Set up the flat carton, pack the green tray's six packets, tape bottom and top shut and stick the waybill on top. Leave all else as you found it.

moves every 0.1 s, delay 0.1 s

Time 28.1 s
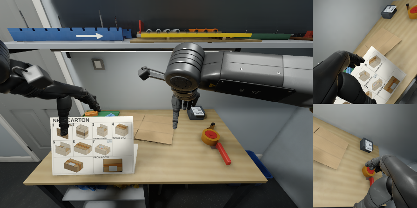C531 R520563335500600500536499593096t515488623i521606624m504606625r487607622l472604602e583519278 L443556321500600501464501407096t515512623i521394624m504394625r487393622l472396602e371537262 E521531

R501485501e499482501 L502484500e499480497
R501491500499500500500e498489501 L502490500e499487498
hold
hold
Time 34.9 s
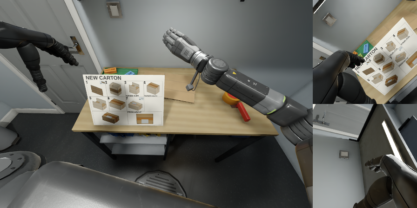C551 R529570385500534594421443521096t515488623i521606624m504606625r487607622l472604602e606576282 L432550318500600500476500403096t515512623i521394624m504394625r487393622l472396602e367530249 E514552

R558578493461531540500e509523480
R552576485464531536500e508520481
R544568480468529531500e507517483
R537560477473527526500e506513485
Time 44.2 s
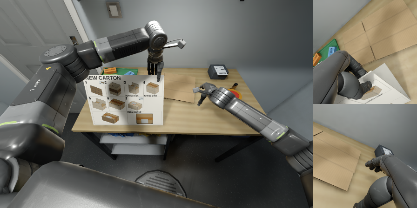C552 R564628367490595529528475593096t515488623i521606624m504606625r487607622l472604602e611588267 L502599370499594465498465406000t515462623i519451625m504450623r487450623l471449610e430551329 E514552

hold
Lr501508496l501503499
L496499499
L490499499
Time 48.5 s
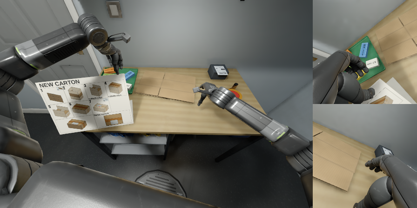C552 R565628367490595529528475593096t515488623i521606624m504606625r487607622l472604602e612588268 L452589377500599487499487401036t515479625i521427626m503428625r487427622l473425610e391550309 E514552

hold
L499500502497495495500
L499502507494490490500
L498503510493487487500
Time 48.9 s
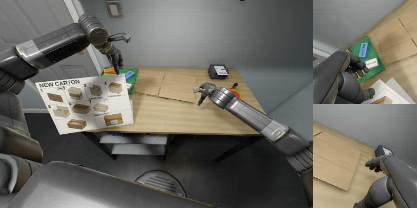C552 R564628367490595529528475593096t515488623i521606624m504606625r487607622l472604602e612588268 L452590378502599486500486401036t515479625i521427626m503428625r487427622l473425610e391550309 E514552

L498504510493486487500
L498504510492486487500
L499503509492486486500
L499503509493487486500
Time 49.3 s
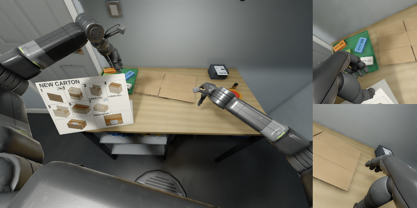C552 R565628367490595529528475593096t515488623i521606624m504606625r487607622l472604602e612588267 L452591382523595478515474405036t515479625i521427626m503428625r487427622l473425610e392551310 E514552

L498504509493487487500
L498504509493487487500
L499506509492486486500e501503500
L499506509493486486500
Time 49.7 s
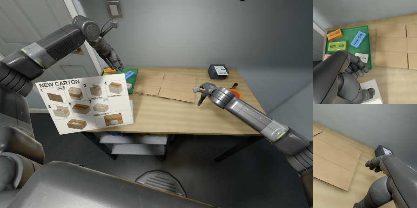C552 R565628367490595529528475593096t515488623i521606624m504606625r487607622l472604602e612588267 L452593386547585474526459413036t515479625i521427626m503428625r487427622l473425610e393554310 E514552

L499507508493486487500
L499509507493487488500
L499511507493487487500
L499515506494488487500
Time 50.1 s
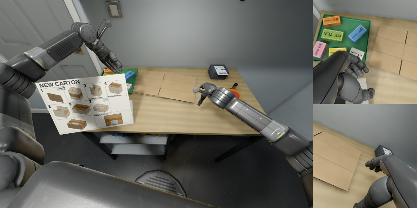C552 R565628367490595529528475593096t515488623i521606624m504606625r487607622l472604602e612588267 L452596390566572477533445423036t515479625i521427626m503428625r487427622l473425610e393557310 E514552

L499521505494488488500
L499534502495489489500
L499544500497491491500
L499534499498495495500
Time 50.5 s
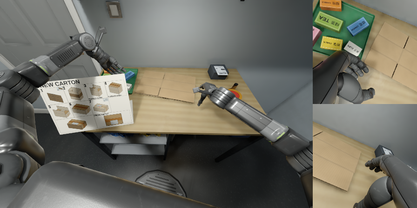C552 R565628367490595529528475593096t515488623i521606624m504606625r487607622l472604602e612588267 L452607392580558483534434433036t515479625i521427626m503428625r487427622l473425610e393564309 E514552

L500514499500498498500
hold
hold
hold
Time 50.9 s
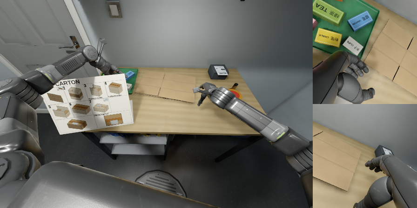C552 R565628367490595529528475593096t515488623i521606624m504606625r487607622l472604602e612588267 L452613392582555485534432435036t515479625i521427626m503428625r487427622l473425610e393566308 E514552

hold
B501500500
B508502496
L501499499 B521505488
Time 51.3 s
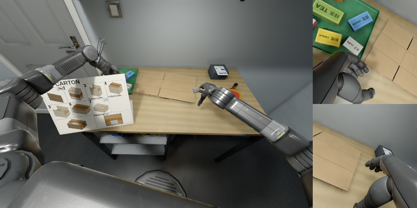C551 R565627368490595529528474593096t515488623i521606624m504606625r487607622l472604602e612588269 L452613393582556485534433434036t515479625i521427626m503428625r487427622l473425610e393566310 E514552

B533508481
L501503505499500500500 B542509477
L501503505 B544509476
B539508478
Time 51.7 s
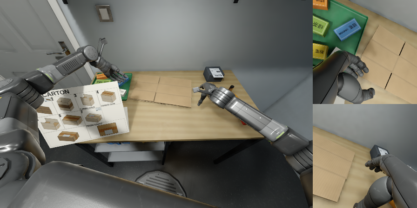C552 R565628367490595529528475593096t515488623i521606624m504606625r487607622l472604602e612588267 L452614392582555485534432435036t515479625i521427626m503428625r487427622l473425610e394566308 E514552

B530507483
B515504491
hold
hold
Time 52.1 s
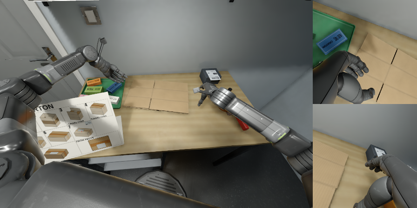C552 R564628365490595529528475593096t515488623i521606624m504606625r487607622l472604602e612588265 L452614390582555485534432435036t515479625i521427626m503428625r487427622l473425610e392565305 E514552

hold
hold
hold
hold
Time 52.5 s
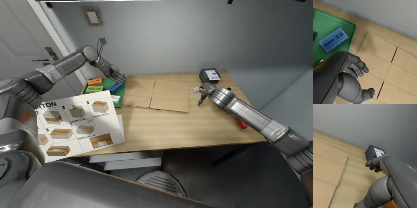C551 R565628368490595529528474593096t515488623i521606624m504606625r487607622l472604602e612588268 L452613393582555485534432435036t515479625i521427626m503428625r487427622l473425610e393566309 E514552

hold
hold
hold
hold
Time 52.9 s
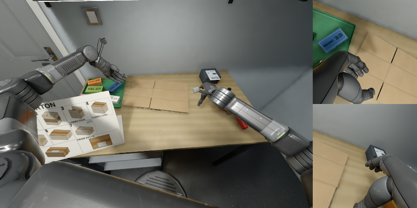C552 R564628367490595529528474593096t515488623i521606624m504606625r487607622l472604602e612588268 L452613392582555485534432435036t515479625i521427626m503428625r487427622l473425610e393565308 E514552

hold
Rt509505502i500504498m500501500
Rt540530500i501512494m500511498r500505499l500501500
Rt559560485i504528483m500524495r498515494l497504497
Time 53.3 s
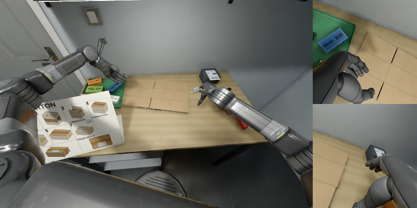C552 R565628367490595529528475593096t528495625i521608623m504609625r487608621l472604602e612588267 L452613392582555485534432435036t515479625i521427626m503428625r487427622l473425610e393566308 E514552

Rt548584465i505536474m500537483r497523488l493511491
Rt506588453i505529476m500534480r496526484l490517485
Rt483561464i502513487m501517488l491514487
Ri501504495m501508492r498514487
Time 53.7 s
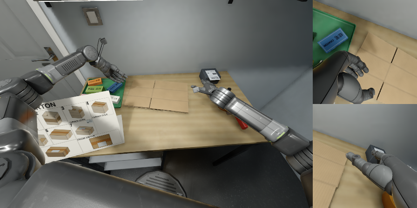C552 R565628367490595529528475593036t569594579i526642600m504649606r484636606l463617593e612588267 L452613392582555485534432435036t515479625i521427626m503428625r487427622l473425610e393566308 E514552

Rt488509496m500504495r499508491l497504495
Rt494503499r499506494l498504496
Rt497502499 Lt508496500i500493500m501497501
Rt498501499l499504495 Lt533480495i501478499m500483503r500492501l499498500
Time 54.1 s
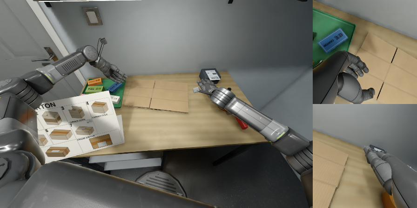C552 R565628367490595529528475593028t556603575i526641600m504653602r482645597l460621588e612588267 L452613392582555485534432435037t517478625i521426626m504428625r487427622l473425610e393566308 E514552

Lt550460482i504449487m500461502r499478501l496489498
Lt544443465i505441475m500432484r496447490l491472492
Lt514438456m501443480r496444481l490463484
Lt490453465i502482486m501466481r497459480l492467480
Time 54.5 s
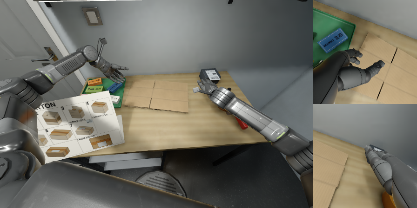C552 R565628367490595529528475593028t555604574i526641600m504653602r482645597l460623585e612588267 L452613392582555485534432435046t571433602i525371610m504373622r485389620l467406606e393566308 E514552

Lt486475481i501492492m500489491l496481485
Lt491491493i501495494m500491491r499491492l498491491
Lt495497498r499494494l499496496
Li500498498r499495495e500496501
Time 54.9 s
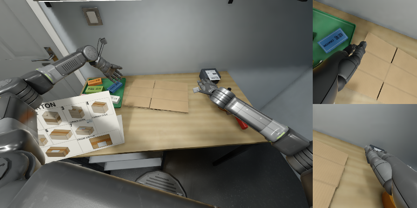C552 R565628367490595529528475593028t555604574i526641600m504653602r482645597l460623585e612588267 L452613392582555485534432435029t557397574i527357597m504348603r483358600l460379587e393566308 E514552

Lt498499500l500498498e500490503
Le499486502
Le500486503
Le500486502
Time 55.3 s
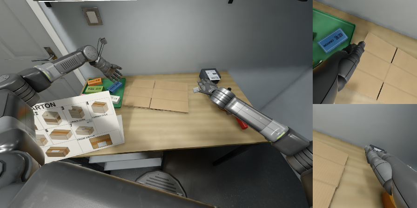C552 R565628367490595529528475593028t555604574i526641600m504653602r482645597l460623585e612588267 L452613392582555485534432435030t556396574i527356596m504346602r482355598l460377585e392561309 E514552

Le501486503
Le501485503
hold
hold
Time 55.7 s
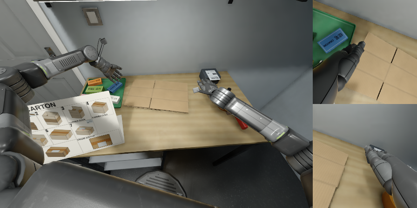C552 R564628367490595529528475593028t555604574i526641600m504653602r482645597l460623585e612588267 L452613392582555485534432435030t556396574i527356597m504346602r482355598l460377585e392556310 E514552

hold
hold
R500499499500501501500 L501499499500499499500
R499498502497504506500 L501505502497495495500
R497498506495507512500 L501511506494491490500
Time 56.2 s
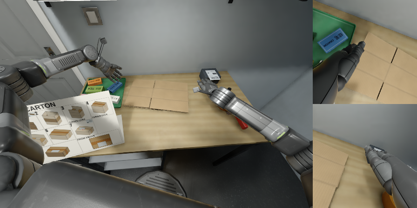C552 R564627367490595529528475593028t555604574i526641600m504653602r482645597l460623585e612588267 L452613392582555485534432435030t556396574i527356597m504346602r482355598l460377585e392556310 E514552

R496498509493509516500 L501515508493488487500
R497498509493510517500 L501516509493487486500
R497497509493510517500 L501516509493486486500
R497498508493510516500 L501515508493487486500
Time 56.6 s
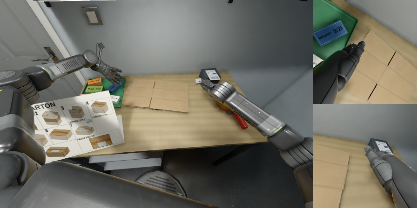C552 R562627371473594522543491590028t555604574i526641600m504653602r482645597l460623585e608589271 L452619396592538495530420448030t556396574i527356597m504346602r482355598l460377585e395563311 E514552

R496498508493510517500 L502512506494489488500
R496498508493510517500 L501509504495492491500
R496498508493509517500 L501504502497495495500
R497499508493510516500
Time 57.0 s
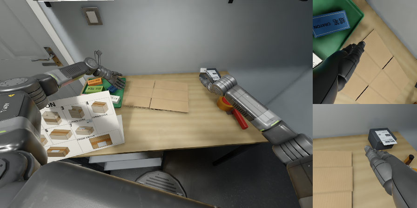C552 R560626374455587518555512583028t555604574i526641600m504653602r482645597l460623585e604589275 L453623400597524506524412458030t555396574i527356597m504346602r482355598l460377585e397568311 E514552

R497499507493510516500e491499508
R496499507493510516500e491498508
R496498508493509516500
R496499507493510516500
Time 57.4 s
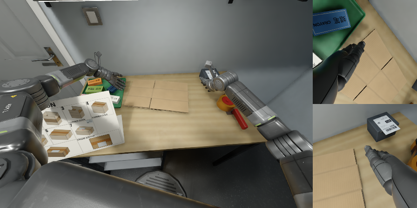C552 R558626377440579517560530574028t555604574i526641600m504653602r482645597l460623585e602590277 L453624400597523507524412459030t555396574i527356597m504346602r482355598l460377585e397568311 E514552

R496499507493510516500
R496500507493510516500
R496499508493510517500
R496499507493510517500
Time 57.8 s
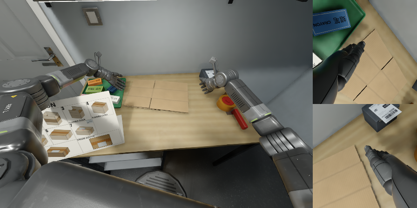C552 R555626381425564519560553560028t555604574i526641600m504653602r482645597l460623585e596590280 L453624400597523506524412459030t555396574i527356597m504346602r482355598l460377585e397568311 E514552

R496499507493510517500
R496500507493510516500
R495500507493510516500
R495500506493510516500
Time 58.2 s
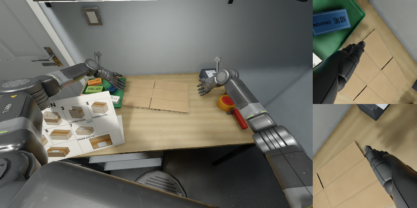C552 R553626385415547524553571546028t555604574i526641600m504653602r482645597l460623585e592591283 L453624400597523507524412459030t555396574i527356597m504346602r482355598l460377585e397568311 E514552

R495499506493510516500
R496499506494509515500
R497499503496506510500
hold
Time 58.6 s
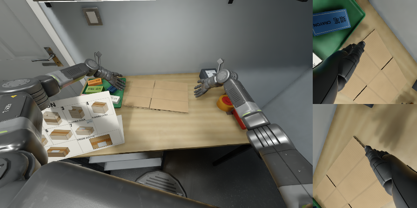C552 R550625388411531532542585533028t555604574i526641600m504653602r482645597l460623585e588592284 L453624400597523507524412459030t555396574i527356597m504346602r482355598l460377585e397568311 E514552

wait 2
R501499499
hold
Le502496503
Ri500501499 Le502491504
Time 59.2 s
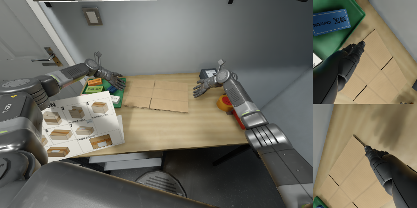C552 R550625388410530533541586532028t555604574i526642600m504653602r482645597l460623585e588592284 L453624400597523506524412459030t555396574i527356597m504346602r482355598l460377585e397567311 E514552

Le502488504
Le503489505
Ri500501498 Le504489506
hold
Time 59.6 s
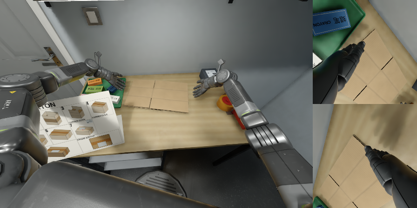C552 R550625388410530533541586532029t555604574i526642599m504653602r482645597l460623585e588592284 L453624400597523507524412459030t555396574i527356597m504346602r482355598l460377585e398562313 E514552

hold
Ri500500499
hold
Ri500501499
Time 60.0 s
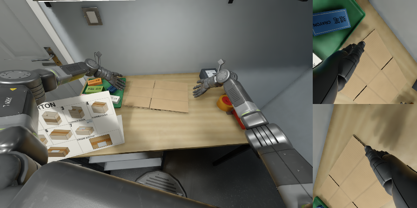C552 R550625388410530533541586532027t555604574i526640602m504653602r482645597l460623585e588592284 L453624400597523506524412459030t555396574i527356597m504346602r482355598l460377585e398562313 E514552

Ri501504495
R500500499 L501499498
R499507498 L503507497
R497516498 L505516497
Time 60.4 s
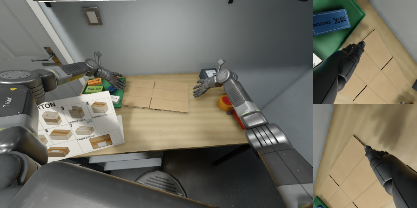C552 R550625388410530533541586532028t555604574i527640601m504653602r482645597l460623585e588592284 L453624400597523507524412459030t555396574i527356597m504346602r482355598l460377585e398562313 E514552

R496522497i500503496 L506522496e507519501
R496521498 L506522497e507521500
R498514498 L504515497
hold
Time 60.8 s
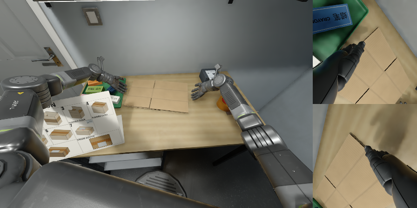C552 R548634388410530533541586532028t555604574i526641601m504653602r482645597l460623585e585595284 L455633399597523506524412459030t555396574i527356597m504346602r482355598l460377585e400569313 E514552

hold
hold
hold
hold
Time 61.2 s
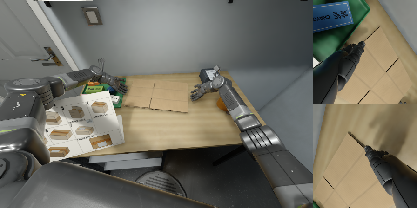C552 R548634388410530533541586532028t555604574i526641601m504653602r482645597l460623585e585595284 L455633399597523507524412459030t555396574i527356597m504346602r482355598l460377585e400569313 E514552

hold
R501498498
L501498498
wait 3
R500500499 L501500499
R500502499 L501502499
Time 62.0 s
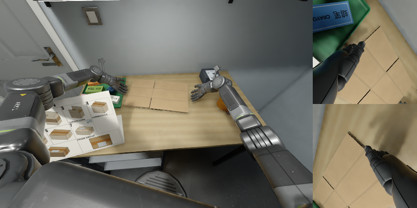C552 R548634387410530533541586532028t555604574i526641601m504653602r482645597l460623585e585595284 L455633399597523507524412459030t555396574i527356597m504346602r482355598l460377585e400569313 E514552

R500504498 L501504499
R501505498 L501505498
R501499499r500500499 L501498499
Rm500499501r499501499
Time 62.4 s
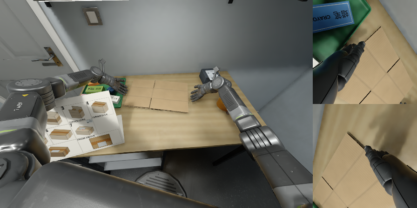C552 R548635388411531533541585532028t555604574i526641601m504653602r483644598l460623585e585595284 L455634399597524507524412459029t555396574i527356597m505347602r483356598l460377585e401570314 E514552

R500498500m500501500r499501499
hold
hold
hold
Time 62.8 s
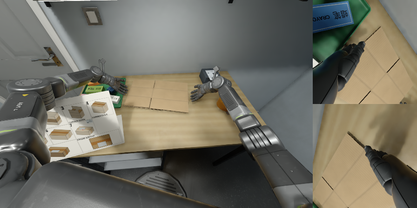C552 R548635388411531533541586532028t555604574i526641600m504654602r482645597l460623585e585595284 L455634399597524506524412459030t555396574i527356597m504347602r482355598l460377585e401569313 E514552

R500499498 L502499498
R494499499500500501500 L507499496
R488500500r499500499 L511499495
R486500501 L510499495
R490500500m500501499r499500499
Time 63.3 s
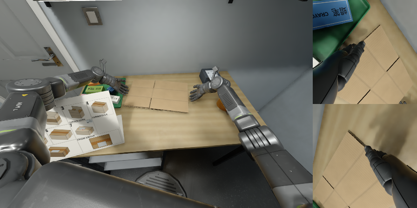C552 R545635388410530533540586532028t555604574i526641600m505654602r483645597l460623585e583595285 L457634398597524507524412459030t555396574i527356597m505346602r482355597l460377585e400569313 E514552

Rm499501499
R497497499501500502500 Lm499501501
R500486499501500507500m499499501r499499501 L500499499
R501472499502500511500r499497504 L499499499
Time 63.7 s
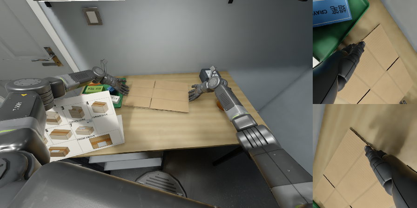C552 R544635388411531533541585532029t555604574i526641600m505656599r482647594l460623585e583595285 L458634398597524507525412459030t555396574i527356597m505346601r483355597l460377585e400569313 E514552

R500466500502499512500m500498501r500496505 L499499499m499501501
R497468499502499510500m500498502
R495470500502499510500m500495504r500497503 Lm499502502
R492470500502500510500m500495506r500497504
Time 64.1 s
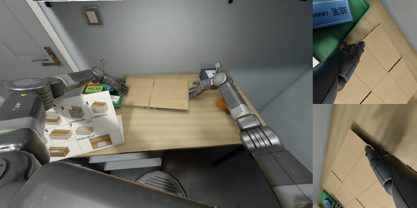C552 R544623388408518534530589533030t555604574i526641600m504657598r482648594l460623585e585595284 L457634398597525507525413459030t555396574i527356597m505345600r483354596l460377585e400569313 E514552

R490470501502499510500m500494507r500497504 Lm499503503r499502503
R487471501501499510500m500492508 Lm499503504
R486472501501499511500m499493509r499495506 Lm499503504
R485474500502499511500m499492509r498494507 Lr498503503
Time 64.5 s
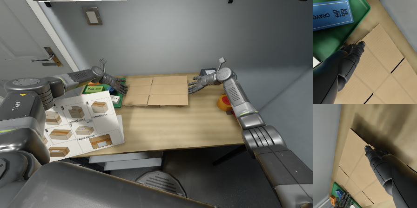C552 R543614389407511534523591534030t555604574i526641600m505657597r483649592l460623585e586594285 L456634398596526507526413459031t555396574i527356597m505344599r483352594l460377585e400569313 E514552

R487482499m498491511r498493508 Lm499506507
R489491499501498507500m497491511r497493509 Lr498504505
Rm497491511r497492509 Lm498507508r498506507
Rm497492509r497492510 Lm498508509r498507508
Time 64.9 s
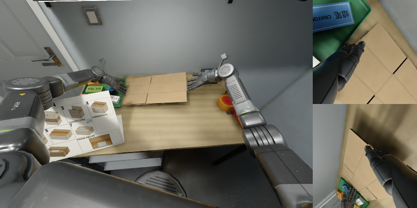C552 R541608390406506535519592535030t555604574i526641600m506657598r484649592l460623585e586593285 L455634399596527508528414458031t555396574i527356597m505343597r483351593l460377585e399568313 E514552

Rm496490511r497490511 Lr498509509
R486496499m496490511r496490511 Lm498508509r498508509
R480493500m496489511r496488513 L510499497m498508510
R473490500m496489511 Lm498509510
